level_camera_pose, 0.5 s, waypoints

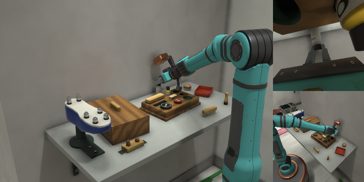R 113 569 1493, -57 59 57, -71 0 -71, 20. Camera 640, -1 38 92, 100 2 0
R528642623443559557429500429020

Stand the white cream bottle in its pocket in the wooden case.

R538628616451558565420500440013
